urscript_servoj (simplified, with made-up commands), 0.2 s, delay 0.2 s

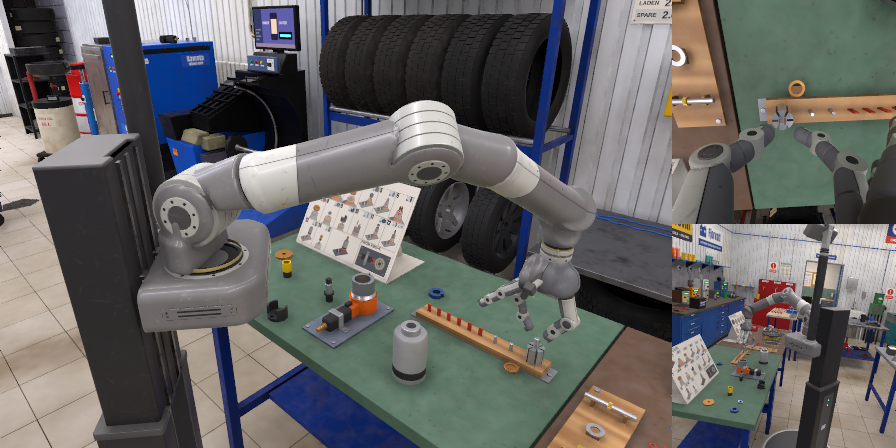R joints 20 69 43 70 -64 70 -117, 736 41 114, -2 3 -100, -56 83 3, 24, tips 0 -24 175, 30 125 157, 0 23 178, -30 124 157. Torso joints 920. Base. Camera 229 -784 752, 8 91 -40, 100 -9 -2
servoj([0.3527, 1.1965, 0.7437, 1.2153, -1.1222, 1.2181, -2.0427])
rq_move(215)
set_thumb([0.000, -0.024, 0.175])
set_index([0.030, 0.125, 0.157])
set_middle([0.000, 0.023, 0.178])
set_ring([-0.030, 0.124, 0.157])
set_torso([0.920])
set_base([0.000, 0.000, 0.0000])

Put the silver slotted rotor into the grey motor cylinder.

servoj([0.3467, 1.2060, 0.7401, 1.2080, -1.1240, 1.2111, -2.0381])
set_thumb([0.000, -0.024, 0.176])
set_middle([0.000, 0.022, 0.178])
set_base([0.000, 0.000, 0.0001])
